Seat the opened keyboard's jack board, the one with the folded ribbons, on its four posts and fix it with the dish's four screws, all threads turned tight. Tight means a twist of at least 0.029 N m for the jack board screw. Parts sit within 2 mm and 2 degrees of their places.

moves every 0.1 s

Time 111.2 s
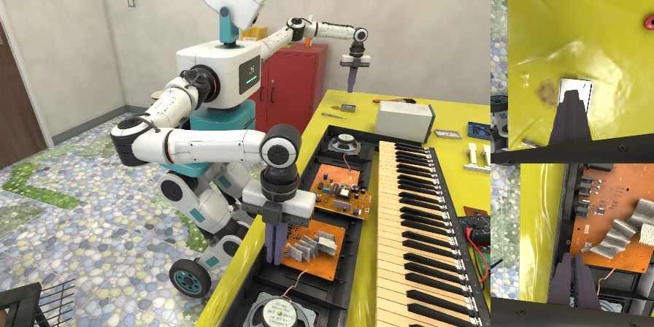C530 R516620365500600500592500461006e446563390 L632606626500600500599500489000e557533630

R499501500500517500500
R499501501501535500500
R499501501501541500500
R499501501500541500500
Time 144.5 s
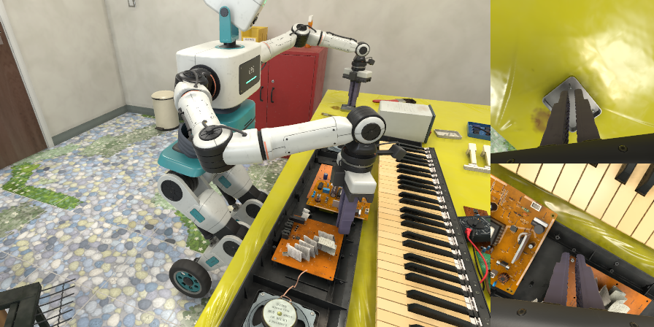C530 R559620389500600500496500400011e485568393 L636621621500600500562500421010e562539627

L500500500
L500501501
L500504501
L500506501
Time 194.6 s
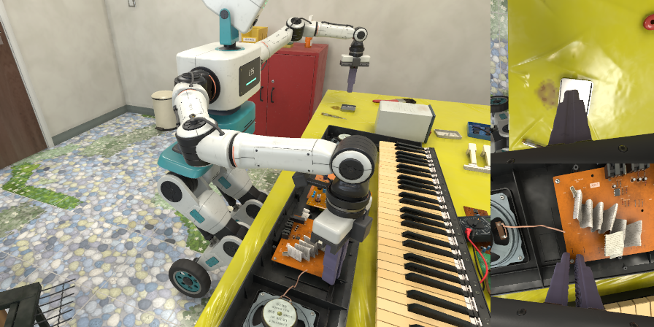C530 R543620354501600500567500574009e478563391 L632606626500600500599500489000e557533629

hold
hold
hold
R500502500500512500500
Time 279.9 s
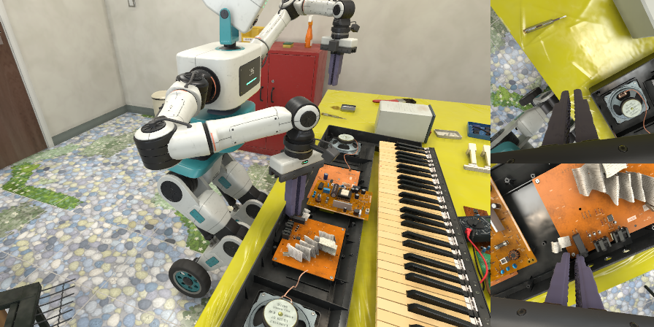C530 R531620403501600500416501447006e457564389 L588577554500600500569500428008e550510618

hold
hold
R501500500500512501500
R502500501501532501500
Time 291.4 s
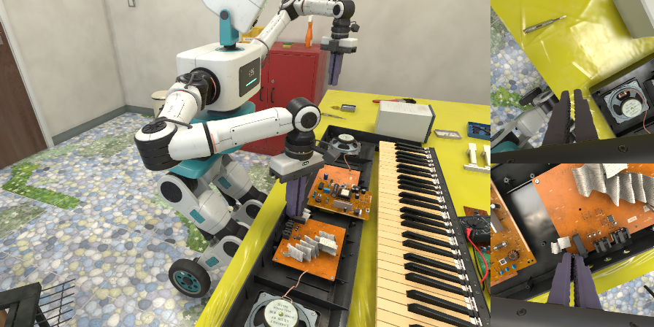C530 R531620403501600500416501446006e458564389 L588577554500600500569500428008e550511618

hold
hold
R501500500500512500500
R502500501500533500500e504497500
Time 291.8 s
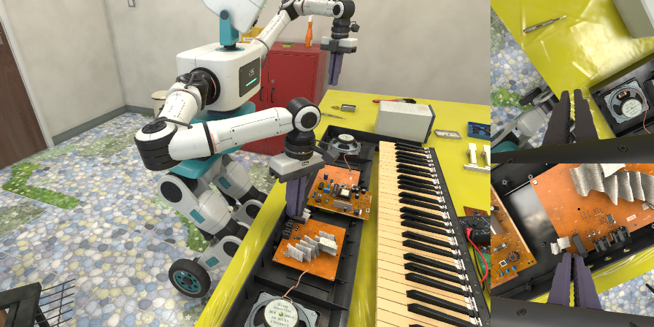C530 R531620403501600500412501452006e458564389 L588577554500600500569500428008e550511618

R503500501500547500500
R504500501500551500500
R503499501501540500500
R501499501501519500500
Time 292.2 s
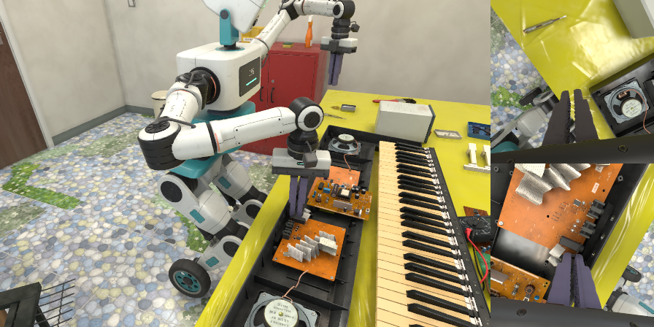C530 R533620403501600500402501518006e459564389 L588577554500600500569500428008e550510618

R500499501500504500500
hold
hold
R500499501500499500504
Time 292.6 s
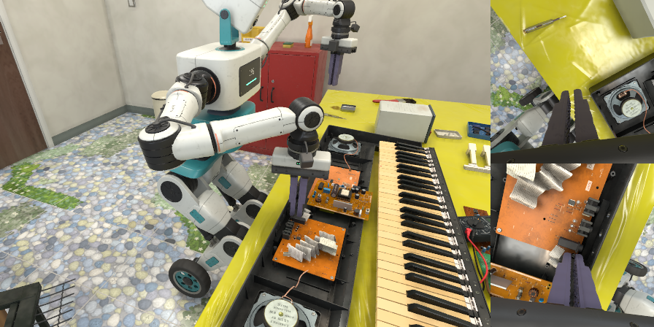C530 R533620403501600500403501522006e459564389 L588577554500600500569500428008e550510618

hold
R499499501500488500500
R497500500500467500500
R496501499500453500500
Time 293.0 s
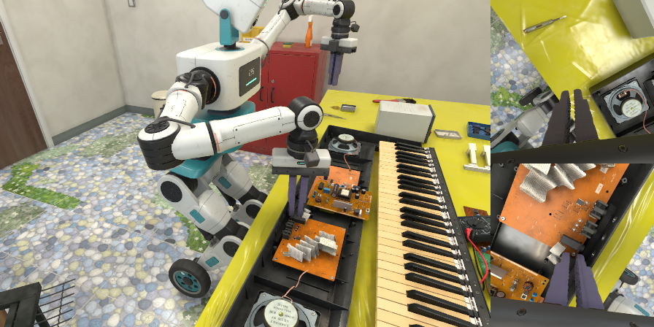C530 R533620403501600500400501508010e459564389 L588577554500600500569500428008e550510618

R496500498500450500500
R497500499500461500500
R499500499500481500500
hold
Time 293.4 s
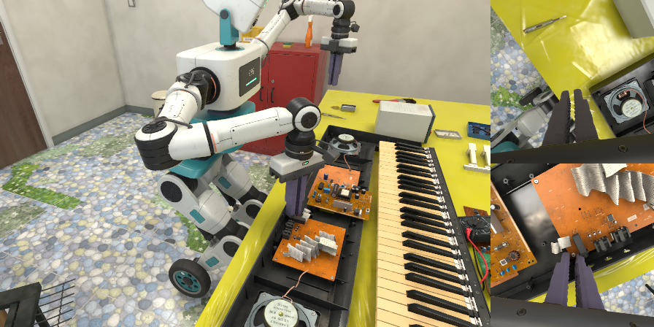C530 R531620403501600501415501447010e458564389 L588577554500600500569500428008e550510618

hold
hold
R500500500500500500496
hold
hold
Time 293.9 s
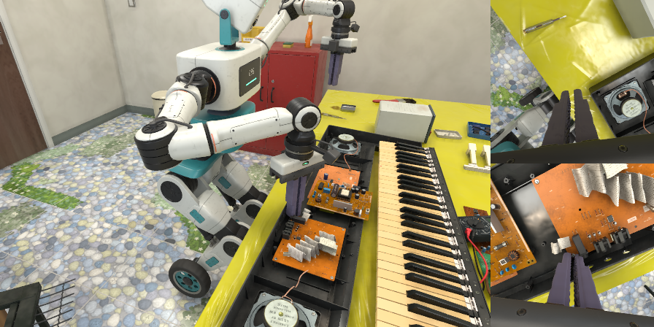C530 R531620403501600501416501446006e458564389 L588577554500600500569500428008e550510618

hold
R501500501500512500500
R502500502500533500500
R503500502500547500500e505499500
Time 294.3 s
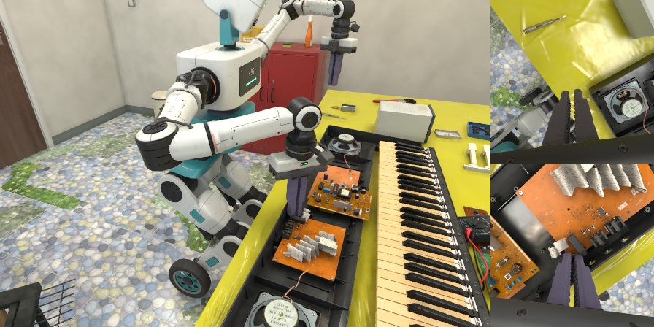C530 R532620403501600500405501468006e458564389 L588577554500600500569500428008e550510618

R504500501500550500500
R503500501501539500500
R501500501501519500500
hold
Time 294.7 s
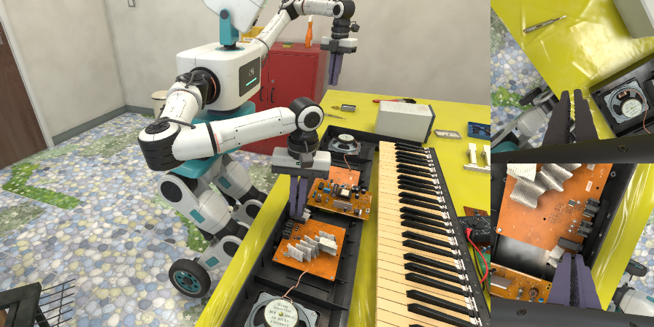C530 R533620403501600500403501522006e459564389 L588577554500600500569500428008e550510618

hold
R500500501500499500504
hold
R499500501500496500500
R498500501500478500500
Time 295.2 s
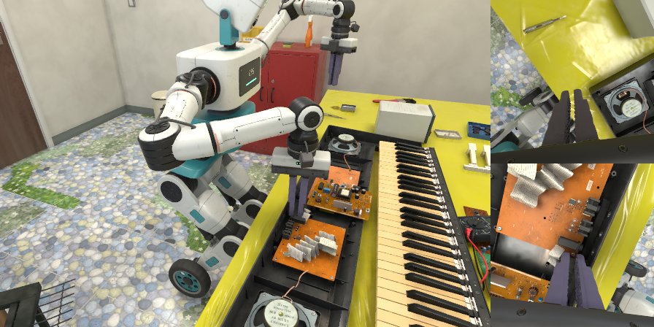C530 R533620403501600500402501520010e459564389 L588577554500600500569500428008e550510618

R497500499500459500500
R496500499500450500500
R496499498500452500500
R498500499500471500500e499497500
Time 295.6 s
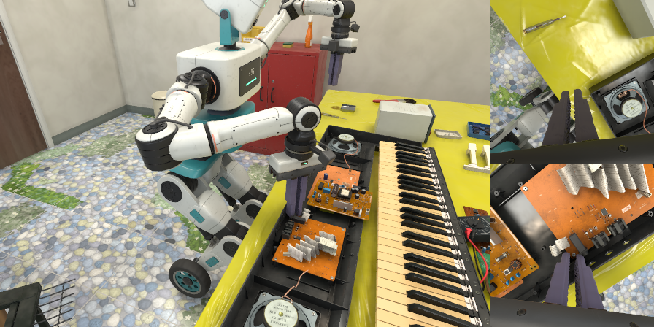C530 R531620403501600501411501454010e458564389 L588577554500600500569500428008e550510618

R499502499500490500500
hold
hold
R500501500500501500490
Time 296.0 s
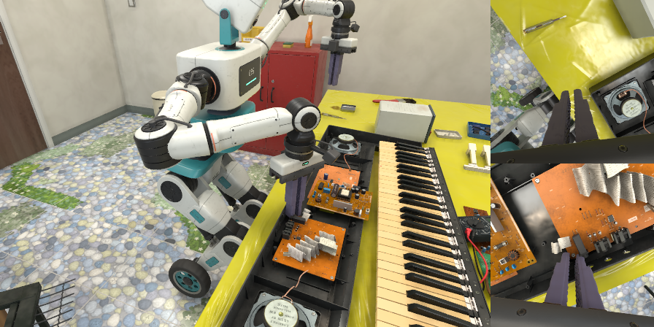C530 R531620403501600501416501446010e457563389 L588577554500600500569500428008e550510618

hold
hold
hold
hold
hold
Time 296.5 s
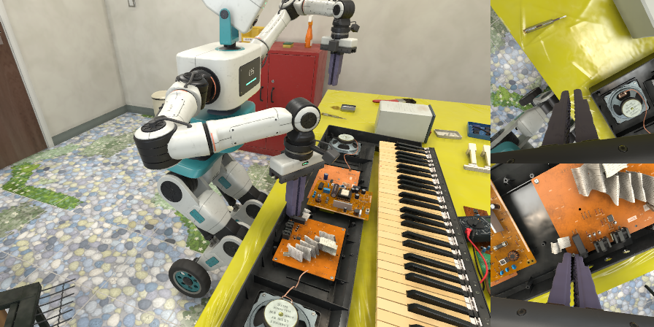C530 R531620403501600500415501447006e457563389 L588577554500600500569500428008e550510618

R500501500500503500500
R502501501500522500500
R503501501500541500500
R504501501501549501500
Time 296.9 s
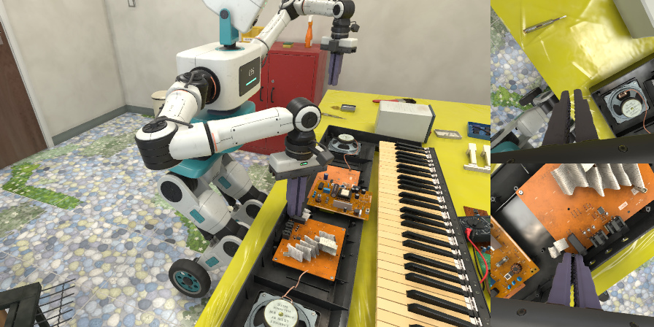C530 R532620403501600500403501476006e458564389 L588577554500600500569500428008e550510618

R504501501501548500500
R502501501500530500500
R501501501500510500500
R500501501
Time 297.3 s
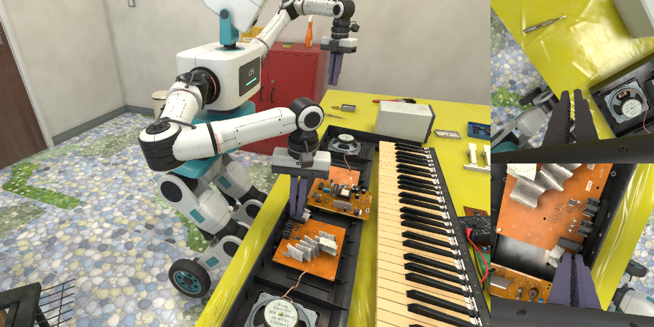C530 R533620403501600500402501522006e460564389 L588577554500600500569500428008e550510618

hold
R500501501501499500510
R500500501501499500504
R500499501
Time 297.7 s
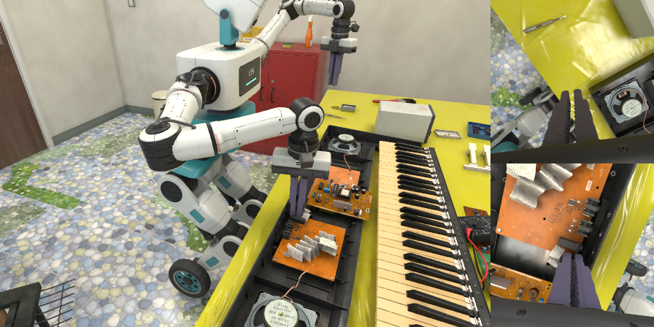C530 R533620403501600500403501522006e460564389 L588577554500600500569500428008e550510618

hold
R500499500500496500500
R498500499499478500500
R497500499499459500500
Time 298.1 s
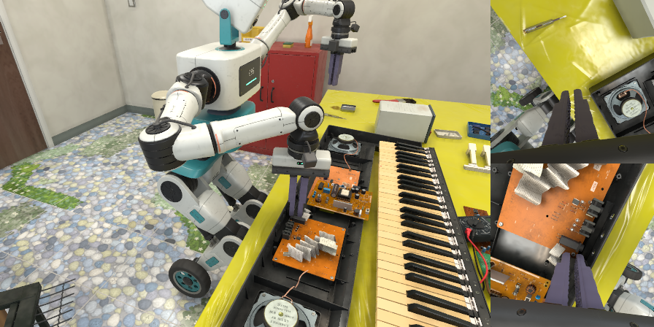C530 R533620403500600500400500508009e459564389 L588577554500600500569500428008e550510618

R496500499500450500500e496497500
R496500499500452500500e496496500
R498501499500471500500
R499502500500490500500
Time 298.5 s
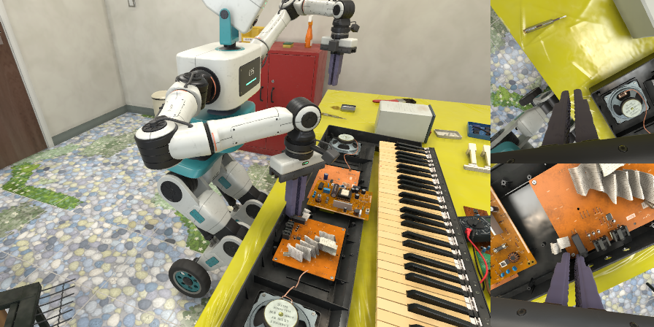C530 R531620403500600500415500448009e458563389 L588577554500600500569500428008e550510618

hold
R500501500
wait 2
R500501500500500500491
hold
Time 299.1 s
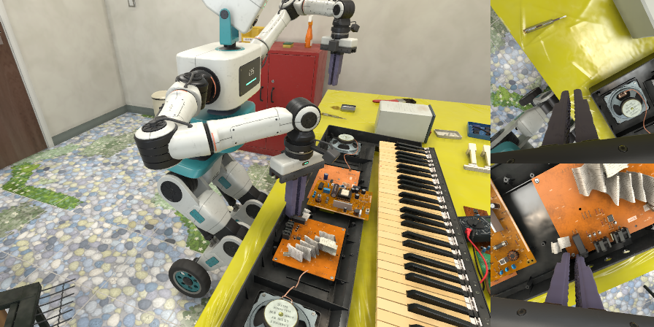C530 R531620403500600500416500446009e458563389 L588577554500600500569500428008e550510618

hold
hold
hold
hold
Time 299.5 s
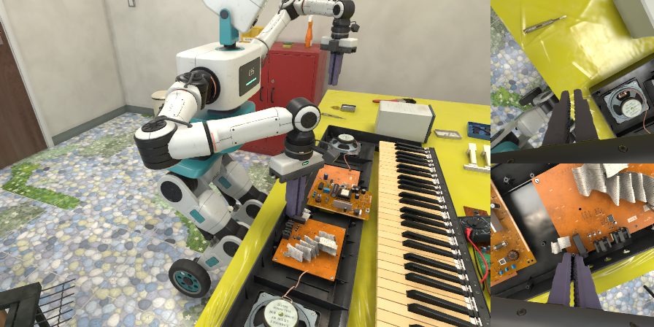C530 R531620403501600500416500446006e458563389 L588577554500600500569500428008e550510618

R501501500501512500500
R503501501501533500500
R504501501500547500500
R504501501500551500500
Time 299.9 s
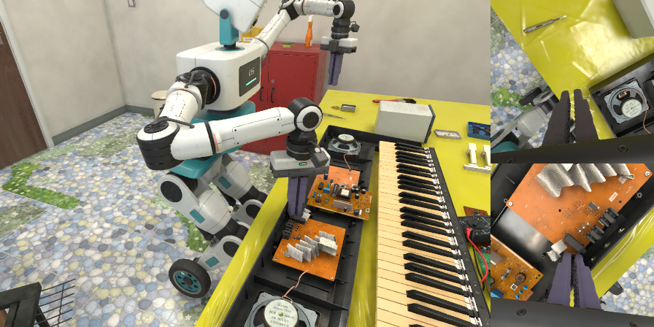C530 R532620403501600500400501495006e459564389 L588577554500600500569500428008e550510618

R503501500500540500500
R502501500500519500500
hold
hold
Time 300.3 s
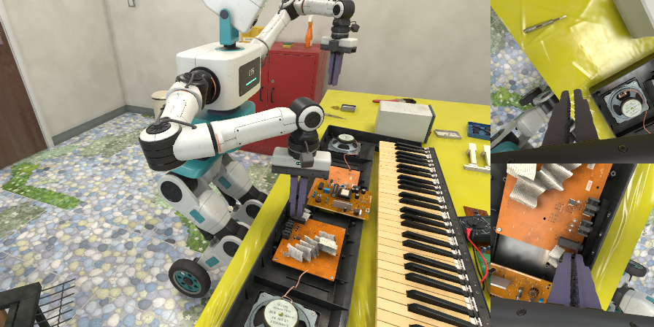C530 R533620403500600500402500522006e460564389 L588577554500600500569500428008e550510618

R500500500501500500510
R500499500501500500504
hold
R500499501500496500500
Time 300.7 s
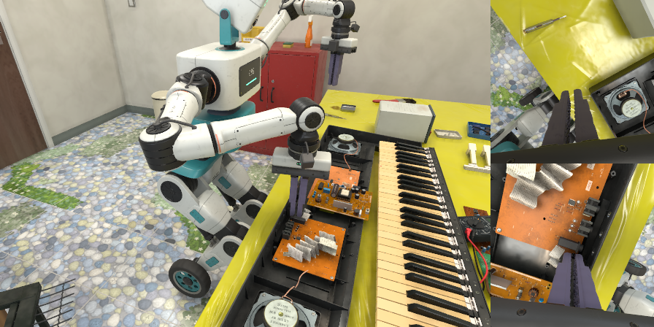C530 R533620403500600500402500522006e460564389 L588577554500600500569500428008e550510618

R498499500500478500500
R497499500500459499500
R496499499499450499500
R496500499499452500500e497497500
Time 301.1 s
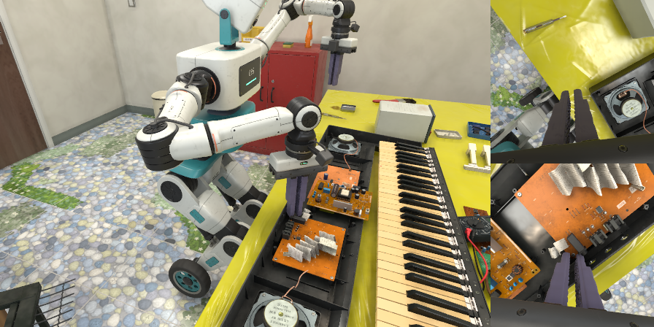C530 R531620403501600500408501462010e458564389 L588577554500600500569500428008e550510618

R498502499500470500500e498496500
R500502499
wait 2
R500501499500500500490
hold
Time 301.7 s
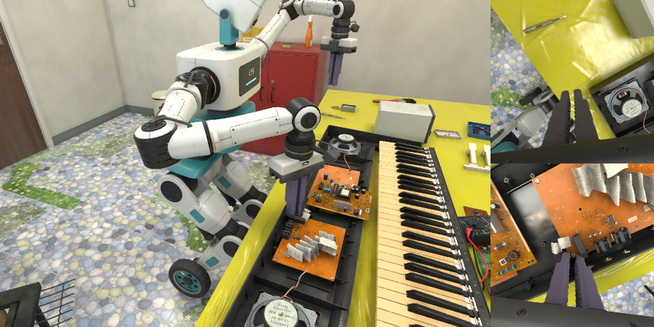C530 R531620403501600500416501446009e458563389 L588577554500600500569500428008e550510618

hold
hold
hold
hold
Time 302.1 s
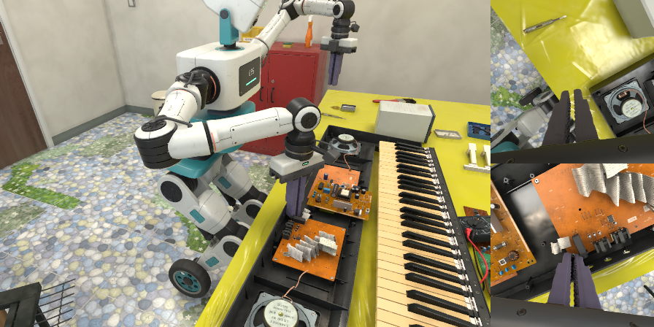C530 R531620403501600500416501446006e458563389 L588577554500600500569500428008e550510618

R501501501500512500500
R503501501500533500500
R504501501500547500500
R504501501501551500500
